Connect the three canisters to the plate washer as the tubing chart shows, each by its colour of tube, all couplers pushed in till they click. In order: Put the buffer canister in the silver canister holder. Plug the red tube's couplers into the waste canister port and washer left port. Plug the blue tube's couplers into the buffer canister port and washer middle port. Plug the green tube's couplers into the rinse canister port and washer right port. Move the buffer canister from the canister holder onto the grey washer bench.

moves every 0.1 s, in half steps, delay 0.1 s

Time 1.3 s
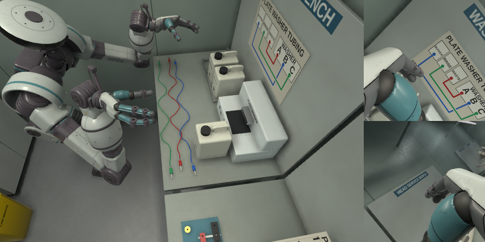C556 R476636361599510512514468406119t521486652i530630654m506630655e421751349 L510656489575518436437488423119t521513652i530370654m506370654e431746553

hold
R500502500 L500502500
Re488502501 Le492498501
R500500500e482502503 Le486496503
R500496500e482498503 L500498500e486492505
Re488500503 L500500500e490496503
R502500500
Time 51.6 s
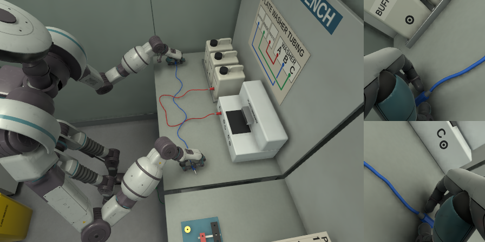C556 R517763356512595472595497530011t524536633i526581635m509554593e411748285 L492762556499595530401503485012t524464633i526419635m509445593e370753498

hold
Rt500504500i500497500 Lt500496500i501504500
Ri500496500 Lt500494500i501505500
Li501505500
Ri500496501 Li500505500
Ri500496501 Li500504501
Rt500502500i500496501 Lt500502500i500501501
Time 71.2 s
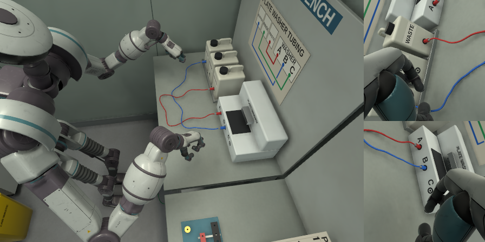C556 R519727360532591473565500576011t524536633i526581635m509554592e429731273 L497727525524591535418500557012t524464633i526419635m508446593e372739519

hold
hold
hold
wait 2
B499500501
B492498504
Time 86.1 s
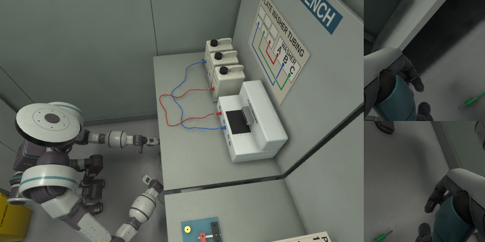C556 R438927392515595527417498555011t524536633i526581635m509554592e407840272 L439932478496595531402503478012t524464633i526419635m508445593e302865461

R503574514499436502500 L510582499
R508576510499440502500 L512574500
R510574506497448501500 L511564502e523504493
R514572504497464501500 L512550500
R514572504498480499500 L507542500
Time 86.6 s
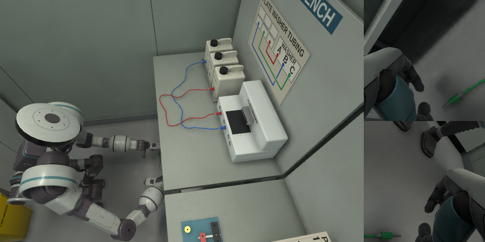C556 R438945395498595532400496506011t524536633i526581635m509554592e416844296 L442951478496595531402503478012t524464633i526419635m508445593e308867456

R512566500 L507532500
R509552501 L504524500
R504530500 L503514502
R502512501498500499500
hold
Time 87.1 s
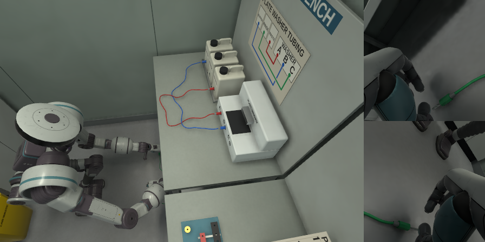C556 R441959396495595531400496497011t524536633i526581635m509554592e416847309 L444959478496595531402503478012t524464633i526419635m508445593e312868454

R500498500
hold
R501512498 L501512494498502499500
R504534493 L505534484
R505552492 L507550481498502499500
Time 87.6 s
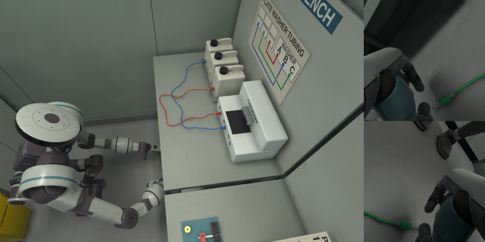C556 R441960395496595531400497497011t524536633i526581635m509554592e416847310 L444960477496595531402503478012t524464633i526419635m508445593e312868454

R504554493 L506554483498502499500e525506490
R504546498 L506546490e522500507
R501534498 L501538494e519498514
R501526498 L502528497e514498511
R501520498 L500520500
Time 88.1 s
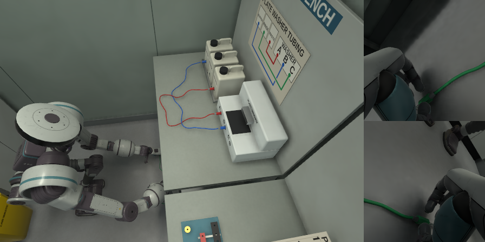C556 R442972394495595531400496497011t524536633i526581635m509554592e415849320 L445972474497595530402504480012t524464633i526419635m508445593e318869453

R502512501 L500514500
hold
hold
R500502500
hold
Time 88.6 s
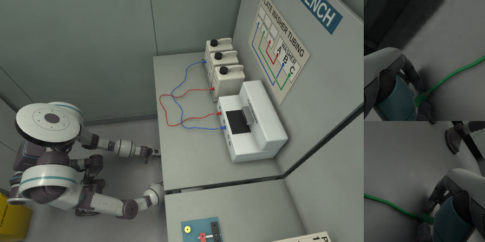C556 R442975394496595531400497497011t524536633i526581635m509554592e414850323 L445975474497595530402504480011t524464633i526419635m508445593e319869453

hold
Ri500499500 Li500501500
Rt500504500i500496500 Lt500496500i500505500
hold
Ri500496501 Li500505500
Rt500502500i501496501 Lt500498500i501505500
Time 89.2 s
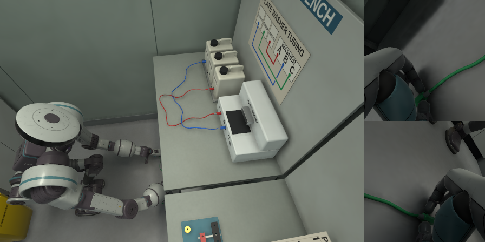C556 R442975394496595531400497497006t524539633i526577635m509554592e414850323 L445975474497595530402504480006t524461633i526423635m508445593e319869453

Rt500502500i501495500 Lt500498500
Rt500503500i501495500 Lt500497500i501505500
Rt500500499i500499500 Lt500496500i500499500
Rt501504497i501495497m500500499 Lt500498499i500502499
Rt501511495i502489494m500500496 Lt501493496i501508496m500500497
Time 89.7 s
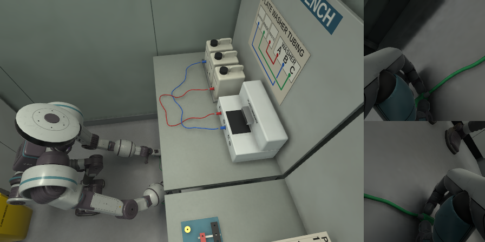C556 R442975394496595531400496497003t524541633i527574636m509554592e414850323 L445975474497595530402504480002t524458634i527426635m508445593e319869453

Rt502515493i503485492 Lt502488493i503514493m500501496
R500500500t501512495i502488494m500500496 Lt502486493i503515493m500500496
R500498500t501508497i501490495m500500496 L501500498t502486493i503515492m500500496
R500490500t500504499i500493497m500500496 L501494498i502515492m500500496
R500476500m500500496e510492473 L498486499m500500496
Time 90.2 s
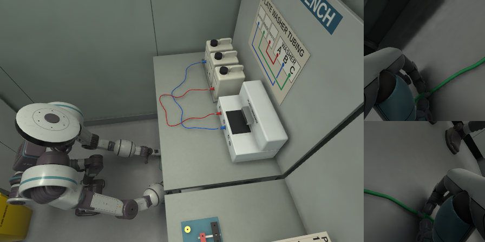C556 R442974394496595531400497497000t525543632i527572635m509555586e414850323 L445975474497595530402504480000t524456632i530428635m508446587e319869453

R501460498m500500496 L499474502t502488495i499514493m501500496
R500444500500502500500m500500496 L502468501t502492497i499510495m501500496
R498432499500514500500t501507497i502492495m500500496 L502458501t502495498i499507496m500500496
R499420497502526501500t501509497i502490495m500501497 L501450503m500500497
R500416493502540501500t501510496i502489494e488484395 L501434503m500499498
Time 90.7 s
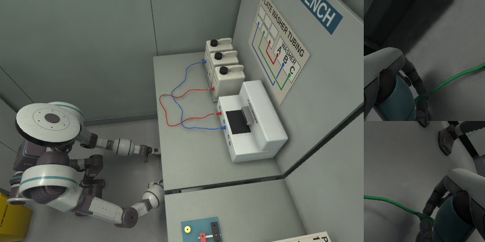C556 R442962394498595530400498503000t525543632i527572635m509555580e416847310 L445967474497595530402504480000t524457632i527428635m509446580e316868455

R500414493502548501500t501511495i502487493 L499424502t502494498
R501418491502552501500t502513494i503486492 L498416503t502493497m500499499
R501424491502554501500i503485491 L499412506t502491496i502509495
R501432491502554501500t502515494i503484491 L497412505501502503500t502490496i502510495e480488535
R499436490502554501500 L497414505t502488495i502512493e484488537
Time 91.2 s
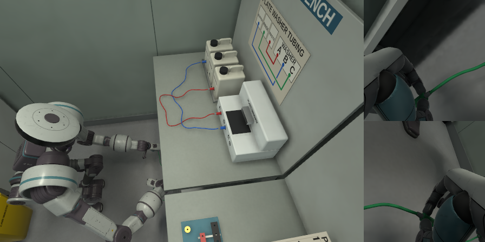C556 R443941392511595528410498544000t525543632i527572635m509556579e411843285 L445947475498595530402504480001t524457632i527428635m509444578e310866461

R502438489501554498500 L496412507t502487494i502513492e486488534
R502440489501552498500 L496412507t502485493i503515491e486488529
R502440489501552498500 L493412507
R503442488503552499500 L492414509501502503500t502484493i503516491
R503444488503554499500 L492414509
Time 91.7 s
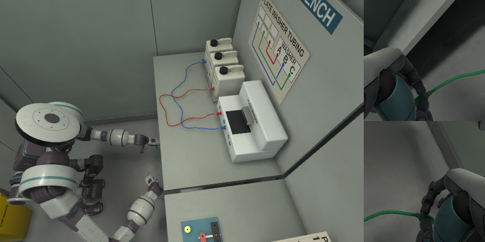C556 R444925389523596519439499579000t524544633i532571636m509556579e402839267 L443925476497595530402503481000t524457633i527428635m509444578e305863469

R503444488500554500500 L494414510
R503444488498552499500t503514493i498484490 L493414512501500503500
R505442489499552497500 L494412510
R506442487499552497500 L494412510e508488533
R504442486499552497500 L494412510
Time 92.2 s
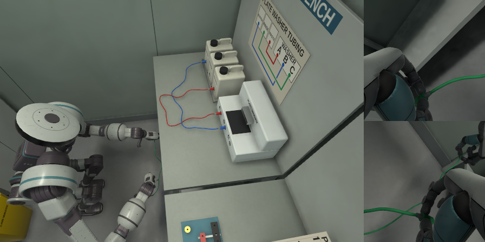C556 R445911385529596506481499598000t524544633i532571636m509556579e390839258 L441903478496595531402502482000t524457633i527428635m509444578e304860476

R504440486499552497500 L491414511501500503500
R506438487499554497500 L491414511
R507432485498554499500 L492416509
R507430485498554499500 L494418510499500502500
R507424481497552498500t504515493 L495430508
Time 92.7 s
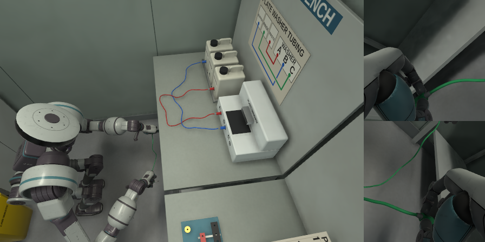C556 R447894381529596493527499596000t524544633i532571636m509556578e375846259 L438881481496595531402501483000t524457633i527428636m509444578e306857483

R507424481497548498500 L496440507
R508432484497538498500 L497454505501500503500
R506448487497526498500 L497464505t503489495i503513492
R503472492496514500500 L500480504t502493498i502509495m500499499
Lt502494498i501508495
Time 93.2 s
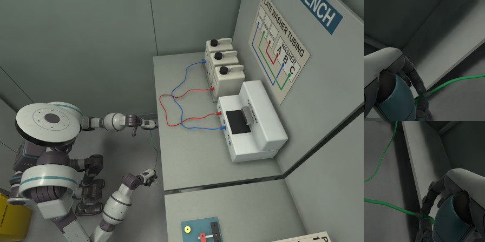C556 R448878376526595483557499582000t525544633i532571636m509556578e368853266 L437868482495595531401500483000t524457633i528428635m509444578e310856487

Rt504513494
Rt504509496i498488493m500501499 Lm500501501
Rt503506498i497492495
Rt502506498
hold
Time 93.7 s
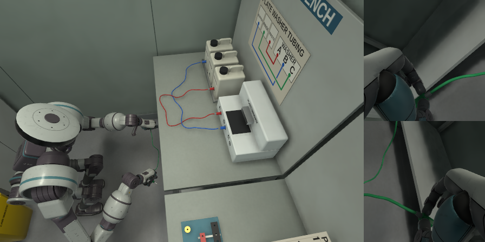C556 R448878376525595482558500582000t527543633i528571636m509556578e368854268 L437868483495595531401500483001t525457633i527429635m509444578e310856488

R499500502i500493496m500499501
hold
hold
hold
hold
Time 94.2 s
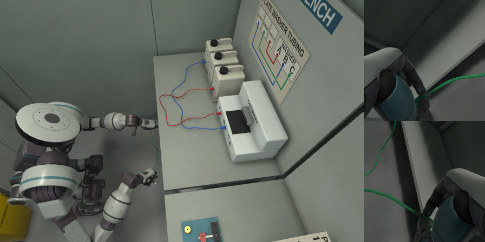C556 R448878377525595482558500582000t527543634i527571635m509556579e368854268 L437868483495595531401500483000t525457633i527429635m509444579e310856488

hold
Rt500507496
hold
hold
hold
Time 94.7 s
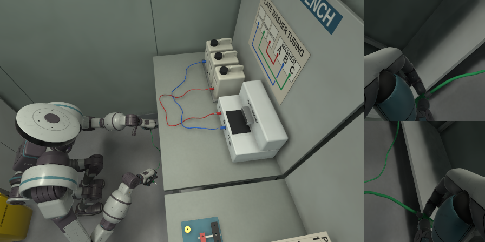C556 R448878377525595482558500582000t527543633i527571635m509556579e368854268 L437868483495595531401500483000t525457633i527429635m509444579e310856488

hold
hold
hold
hold
hold
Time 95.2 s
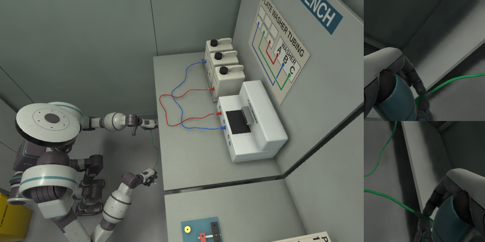C556 R448878376525595482558500582000t527543633i527571635m509556579e368854268 L437868483495595531401500483000t525457633i527429635m509444579e310856488

hold
Rt499507497
hold
hold
L500502500e497494505
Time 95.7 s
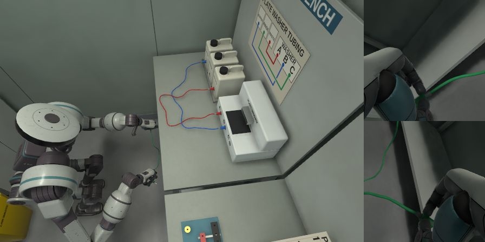C556 R448878376525595482558500582000t526543633i527571635m509556579e368854268 L437868483495595531401500483000t525457633i527429635m509444579e310856488

Le495490504
R500502500
Re496484495 Le493488496
hold
Re493478496 Le490482494
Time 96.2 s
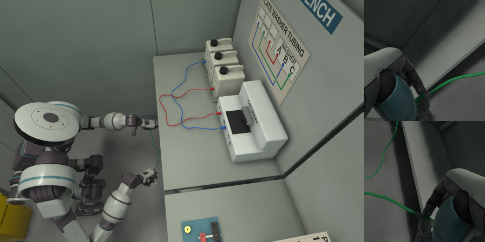C556 R448878377525595482558500582000t526543633i527571635m509556579e367852268 L437868483494595531401500483000t525457633i527429635m509444579e310854488

Re489478498 Le490480494
Re488472497 Le488474493
Re487476499 Le488476493
Re487474499 Le486476491
Re487470499 L500502500e486472491
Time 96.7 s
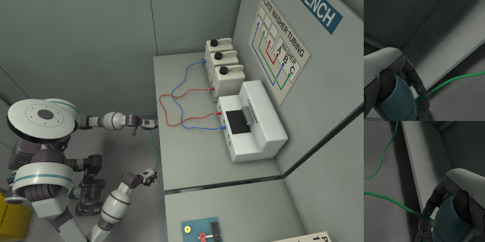C556 R448878376525595482558501582000t526543633i527571635m509556579e365847267 L437868483494595531401500483000t525457633i527429635m509444579e308849486

Re487466499 Le486470491
Re487464499 Le486468491
R498502499e486464500 Le486466489
Re486462500 Le486464489
Re485460502 Le486462489
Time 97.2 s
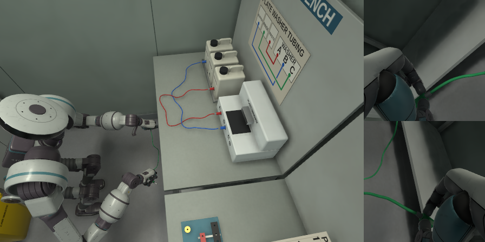C556 R448878376525595482558501582000t526543633i527571635m509556579e362838268 L437868483494595531402500483000t525457633i527429635m509444579e305841484

Re486458503 Le487460487
Re485458505 Le487458487
Re485456505 Le489458488
Re487456506 Lt500493498e489456488
Re487456506 Le490456486
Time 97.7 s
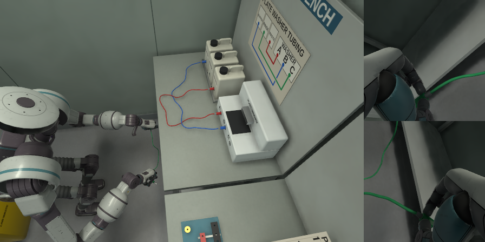C556 R448878376525595481558501582000t526543633i527571635m509556579e359828269 L437868483494595531402500483000t525457633i527429635m509444579e302831481

Re489456507 Lt500492497i502509495e491458487
Re489458507 Lt500493497i501508496e491458487
Re490458508 Le493458489
Re490458508 Le493458489
Re492460509 L498500499e496460488
